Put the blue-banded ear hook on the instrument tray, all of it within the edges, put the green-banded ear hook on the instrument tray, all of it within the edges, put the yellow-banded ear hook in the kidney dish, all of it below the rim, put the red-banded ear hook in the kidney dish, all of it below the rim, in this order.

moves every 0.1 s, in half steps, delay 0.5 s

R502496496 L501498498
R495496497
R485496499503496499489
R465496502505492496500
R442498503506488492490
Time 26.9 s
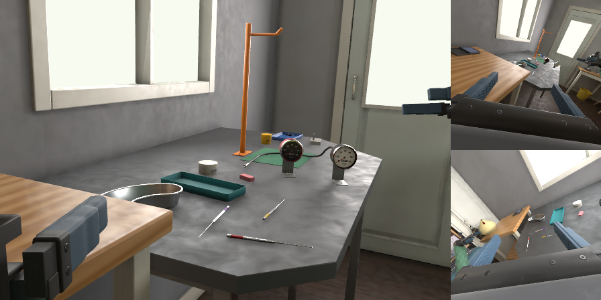C512 R590517445400507504506532595110e731598409 L466526313502508600600495498110e561601267

R423498504509486491500
R411496505511484492490
R407496505512482490500
R409496506510482490490
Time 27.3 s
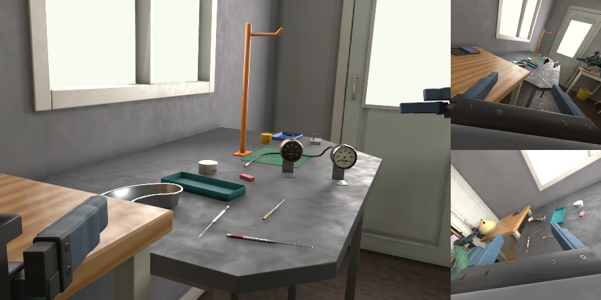C512 R586517445400508501504531595099e729596413 L466526313502508600600495498110e561601267

R409496506510482490500
R406494506510482490490
R407496505510482490500
R409496506512482490490
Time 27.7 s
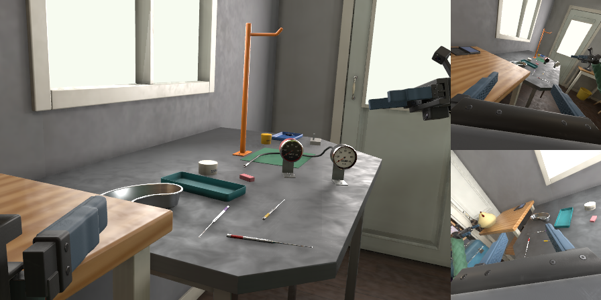C512 R568517446402515491495524597079e718588431 L465527313502508600600495498110e561601267

R406496506512480490500 L502496496
R406496506510480490490
R407498505510482490500
R407504505512482490490
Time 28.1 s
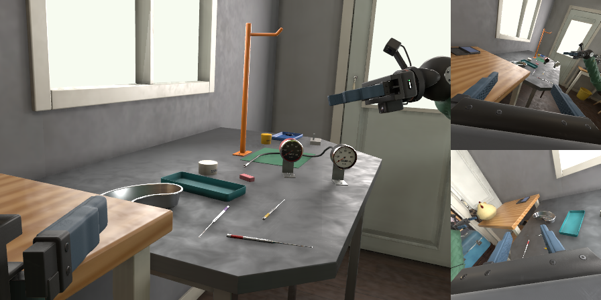C512 R551517448404522481485518597059e707579445 L465527313502508600600495499110e561601266

R407514505512482490500e386486514
R407526505510482490490e385496502
R408540503510482490500
R407548505512482490496
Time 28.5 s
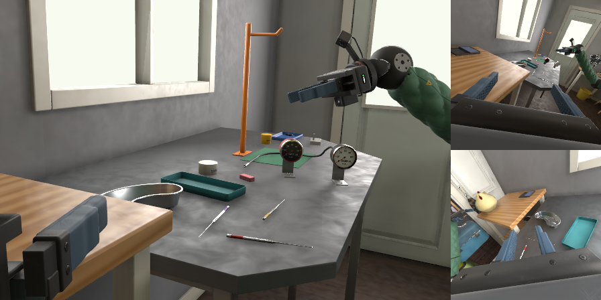C512 R531517449410531470473512595039e690568458 L466526313502508600600495498110e561601267

R407550505512482490500
R407552505512482490500
R407554505510482490500
R407554505510482490500e384490472
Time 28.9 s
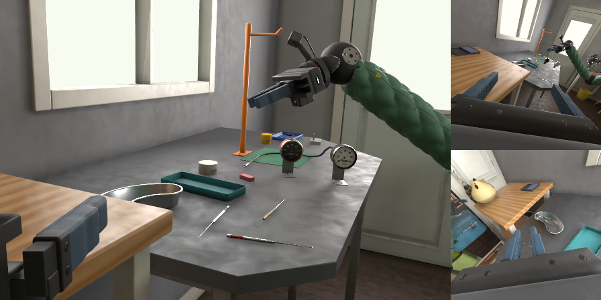C512 R511522450417539461461507592019e669563462 L466527313502508600600495498110e561601267

R407552505512484490500
R407552505512484490500
R411552505512484490500
R416552505511484492500
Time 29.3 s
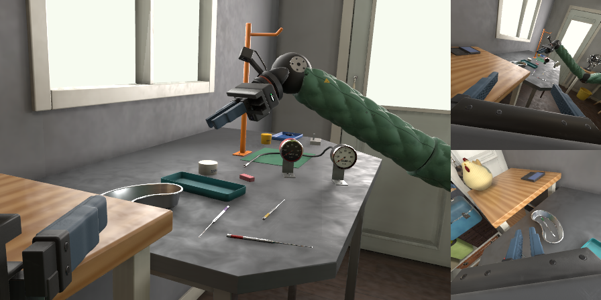C512 R491534452426548454449503586015e648561460 L466526313502508600600495499110e561601266

R430554503508486493500
R450552500507492495500
R470552500505496496500
R489544499
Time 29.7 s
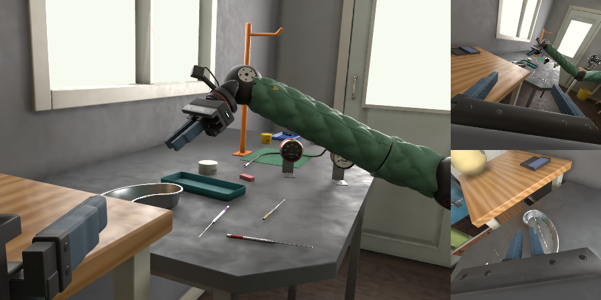C512 R469547453437558448437501578015e621555453 L465527313502508600600495498110e561601267

R501534498
R501522498502500501500
R501510498
hold
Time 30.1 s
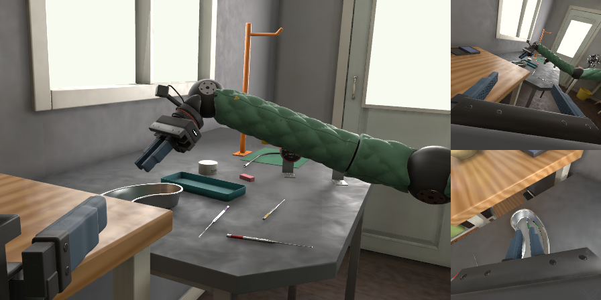C512 R458557453443562446431500573015e609551448 L465527313502508600600495498110e561601267

hold
hold
R501496498
hold
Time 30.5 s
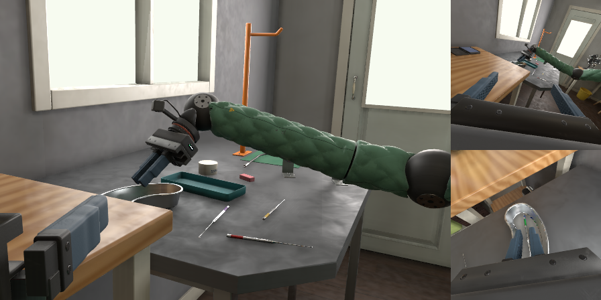C512 R457564453444563446431500572015e608553446 L466526313502508600600495499110e561601267

R502494496
R503492495
hold
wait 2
R496508491e476504481
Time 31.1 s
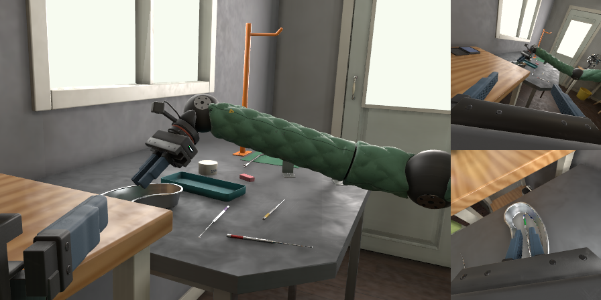C512 R457565454444563446431500572015e608553446 L466526313502508600600495498110e561601267

R489522483
R483534477
R484530480
R488524484
R492516489
